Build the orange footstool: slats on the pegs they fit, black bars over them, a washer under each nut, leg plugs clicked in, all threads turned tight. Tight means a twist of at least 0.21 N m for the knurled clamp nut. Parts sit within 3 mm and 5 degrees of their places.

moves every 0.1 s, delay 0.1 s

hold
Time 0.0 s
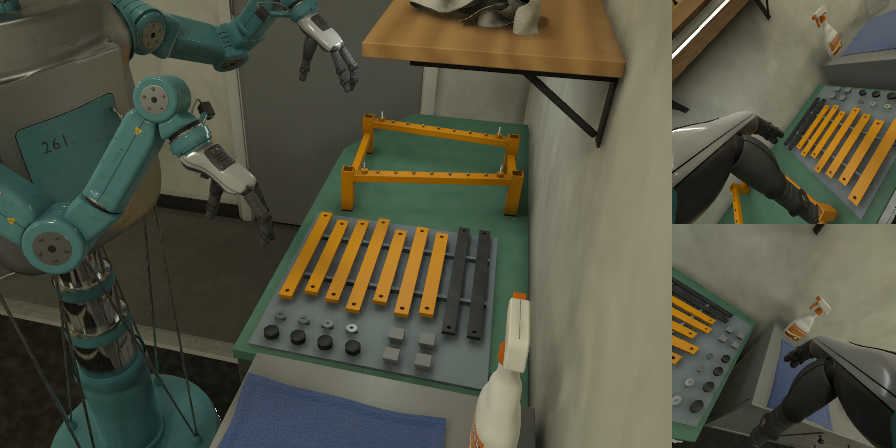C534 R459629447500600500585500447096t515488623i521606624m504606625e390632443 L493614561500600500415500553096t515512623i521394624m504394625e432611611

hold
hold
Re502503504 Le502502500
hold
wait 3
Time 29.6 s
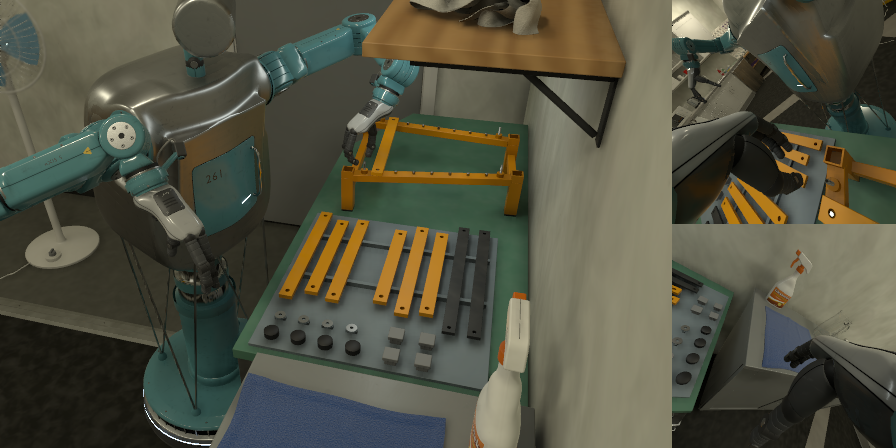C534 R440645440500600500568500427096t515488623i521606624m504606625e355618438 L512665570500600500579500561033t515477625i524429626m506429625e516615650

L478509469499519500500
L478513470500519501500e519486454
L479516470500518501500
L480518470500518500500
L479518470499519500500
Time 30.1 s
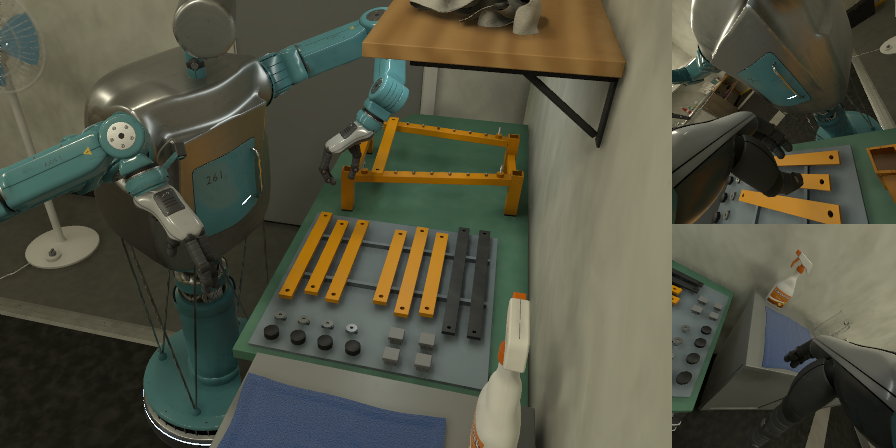C534 R440645440500600500568500427096t515488623i521606624m504606625e355619438 L499672552500600501596500527033t515477625i524429626m506429625e529607620

L478518470499519500500
L478518470499519500500e503504444
L478517470499519500500
L479518471499518500500
L481521474500516500500
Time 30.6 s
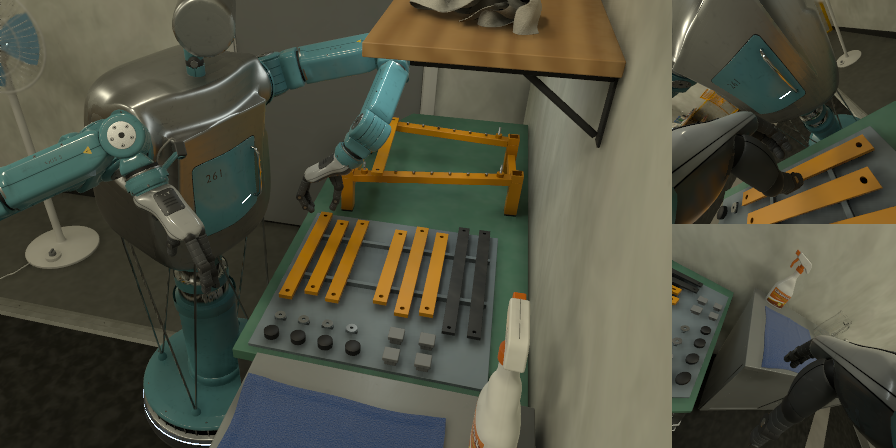C534 R439645440500600500568500427096t515488623i521606624m504606625e355618438 L487682536500600500600500491033t515477625i524429626m506429625e531611590

L484523478500513500500e492513459
L490524487499508500500
L496522494499504500500
L499513498
hold
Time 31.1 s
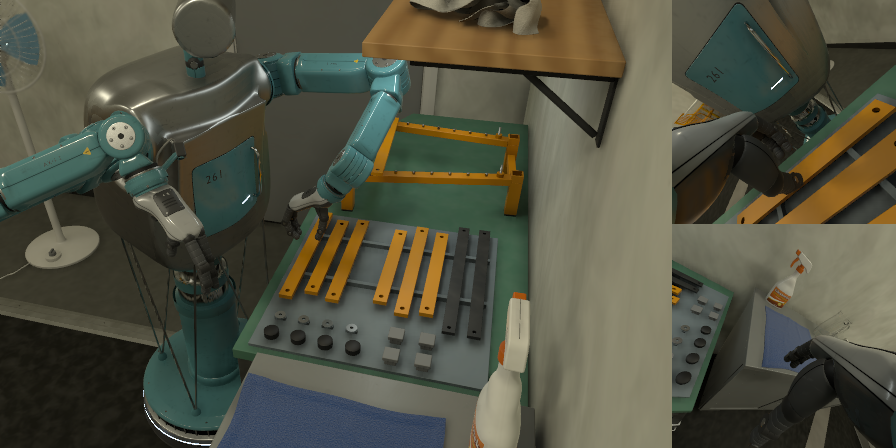C534 R440645440500600500568500427096t515488623i521606624m504606625e355618438 L482693527499600500596501474033t515477625i524429626m506429625e528618577

L500500500
hold
hold
L500504500
L500507500
L500506500
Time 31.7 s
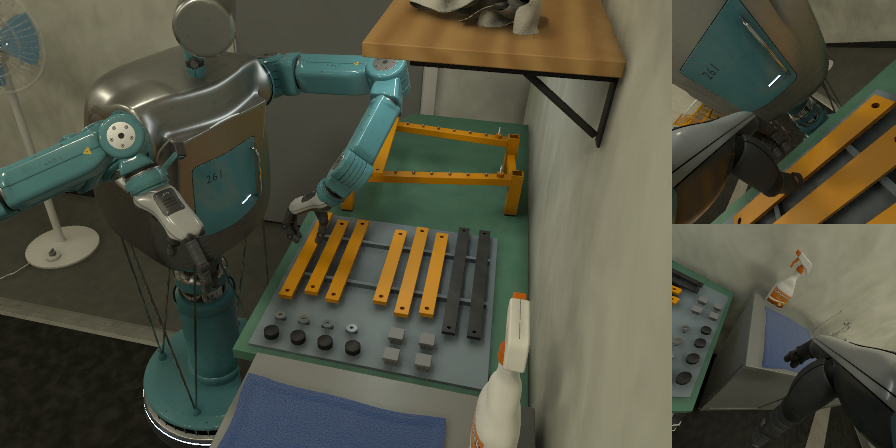C534 R439645440500600500568500427096t515488623i521606624m504606625e355618438 L482695527500600500597500474033t515477625i524429626m506429625e528619577

L500504500
hold
L500501500
hold
hold
L500506500
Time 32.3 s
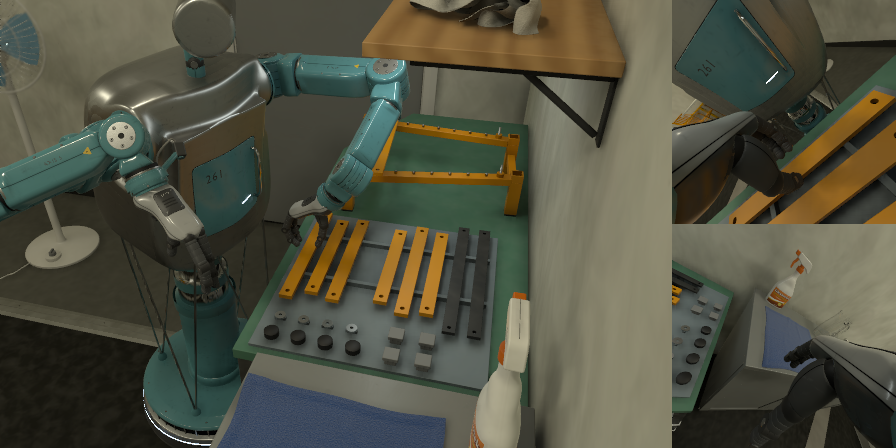C534 R439645440500600500568500427096t515488623i521606624m504606625e355618438 L482696527500600500597500474033t515477625i524429626m506429625e528620577

L500512500
L501512500e499503497
L501509500e499502497
L500506499
L500504500
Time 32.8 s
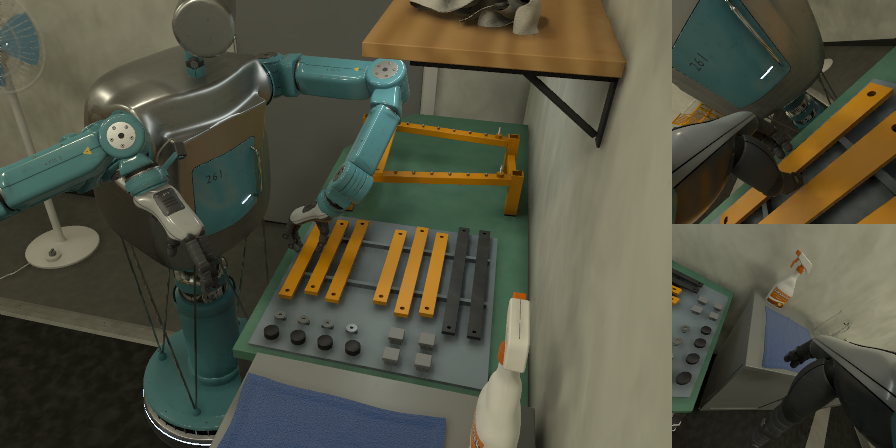C534 R439645440500600500568500427096t515488623i521606624m504606625e355618438 L482701527500600500597500474033t515477625i524429626m506429625e528622576

hold
Lt500501500
Lt500497500i500503500m500502500
Lt500495500i500506500m500505500
L500501500t500495500
Lt500495500i500501500m500505500
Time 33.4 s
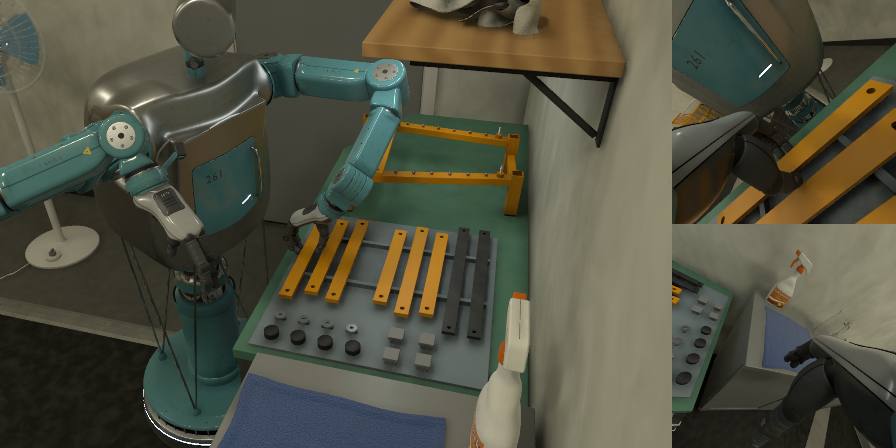C534 R440645440500600500568500427096t515488623i521606624m504606625e355618438 L482702527500600500597500474027t515474625i524432626m506432625e528623576

Lt500495499i500503499m500501499
L500500500t501487496i499507498m500505498
Lt502478493i499512497m500509496
Lt502477492i498512496m500511496
Li498513496m500511496
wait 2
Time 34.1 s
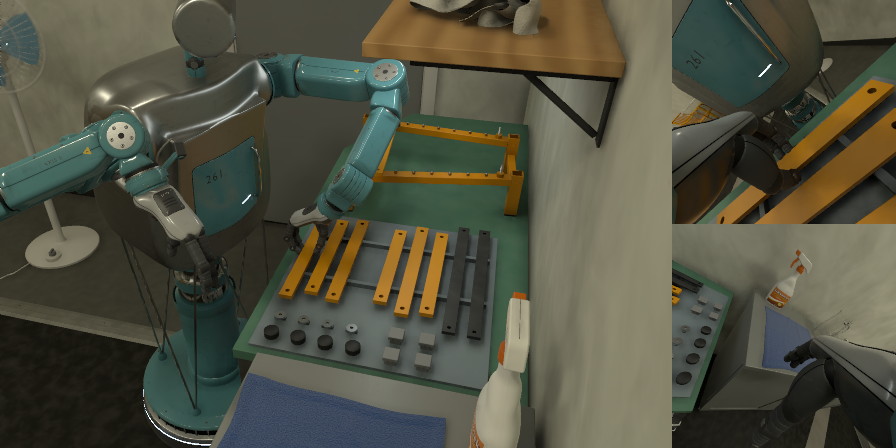C534 R440645440500600500568500427096t515488623i521606624m504606625e355618438 L482702527500600500597500474023t515472624i523434625m507433625e528623576

L500490500
L500479500
L500467500e500481505
L500457500e499474507
L500450500e499472510
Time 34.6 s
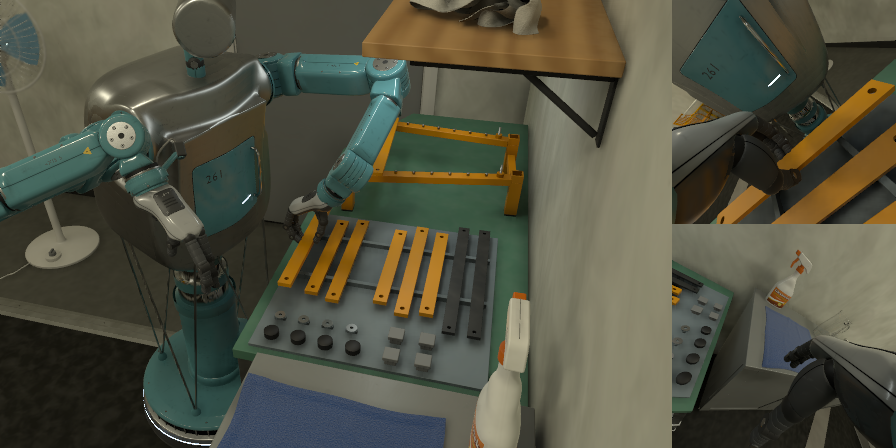C534 R440645440500600500568500427096t515488623i521606624m504606625e355618438 L482692527500600500596500474023t515472624i523434625m507433625e528618578

L502447502500498500500e498471512
L507449507500493500500e500473522
L512455512500488500500e502477531
L516472517501484500500e503486536
L519487518501482500500e504494538
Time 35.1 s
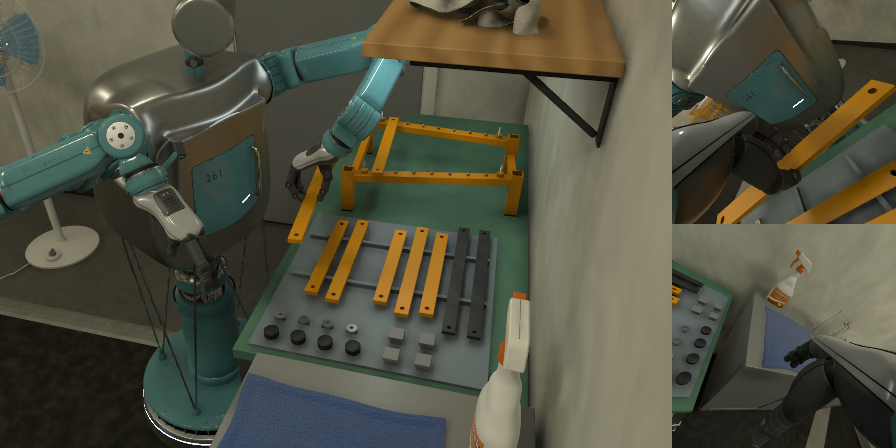C534 R439645440500600500568500427096t515488623i521606624m504606625e355618438 L486665532500600500599500490023t515472624i523434625m507433625e529602592

L520496518500481500500e503498540
L520499519500481500500e501499540
L519500520500481501500
L519499519500481500500
L519499519501481500500
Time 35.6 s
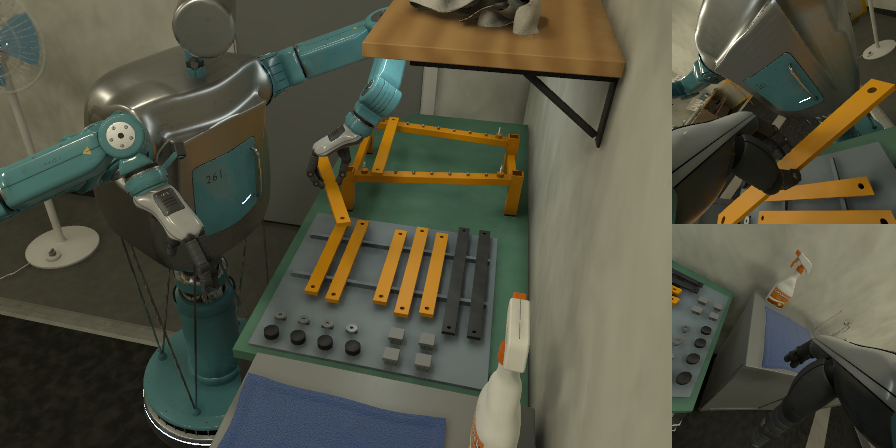C534 R440645440500600500568500427096t515488623i521606624m504606625e355618438 L497664542500600500597500525023t515472624i523434625m507433625e529603614

L519500519501481500500
L519500519500481500500e491503537
L520499519500481500500
L520499518500481500500
L519499519500481500500
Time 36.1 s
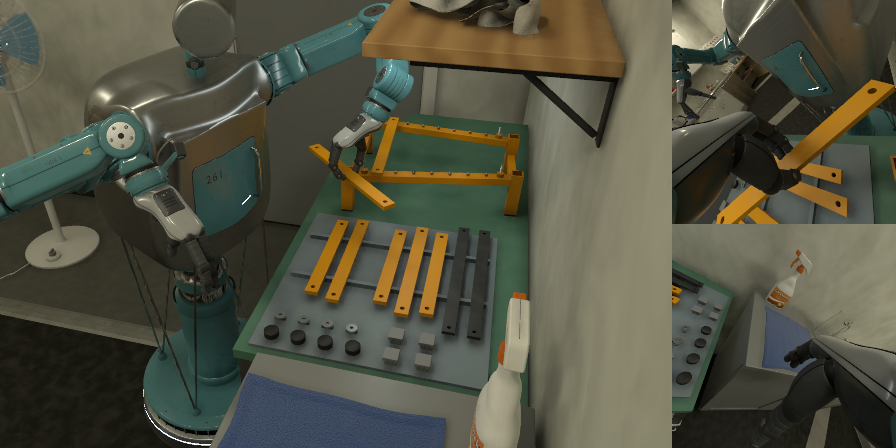C534 R439645440500600500568500427096t515488623i521606624m504606625e355618438 L507664552500600500583500555023t515472624i523434625m507433625e525605630

L519499519501482500500
L519499519501481499500
L520500519500481499500
L519500519500481500500
L519499519500481500500
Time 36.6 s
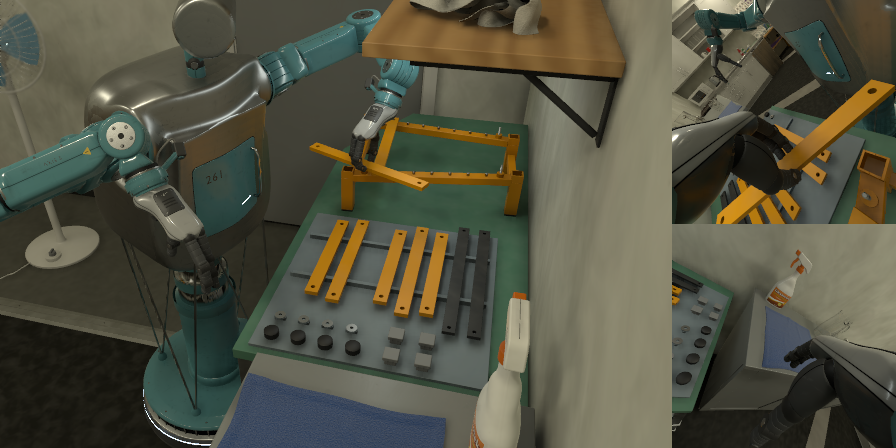C534 R440645440500600500568500427096t515488623i521606624m504606625e355618438 L518664563500600500556500583023t515472624i523434625m507433625e517614650

L519499519500481500500
L519499519500481500500
L518499519501481500500
L518499519501481499500
L518499519500481499500
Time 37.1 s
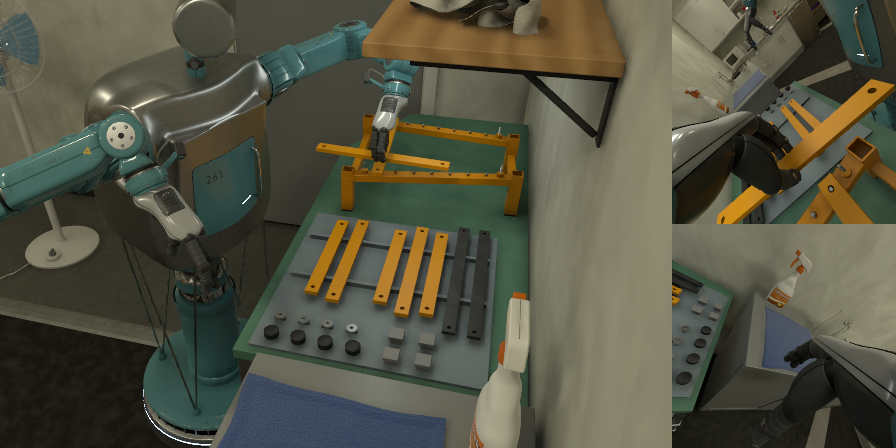C534 R440645440500600500568500427096t515488623i521606624m504606625e355618438 L528664573500600500523500597023t515472624i523434625m507433625e508624661

L518499519500481500500
L517499519500481500500
L517500519501481500500
L516500520500481500500
L516499520500481500500
